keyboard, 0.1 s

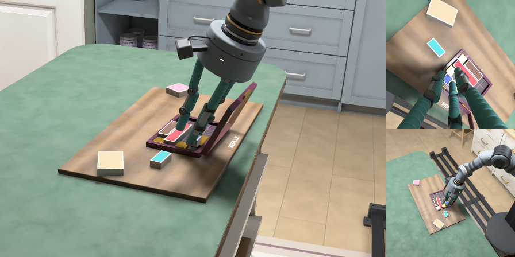R 17 439 984, -35 93 15, -87 -38 33, 26. Camera 494, 2 41 91, 100 -4 0

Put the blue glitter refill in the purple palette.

> f2 x3
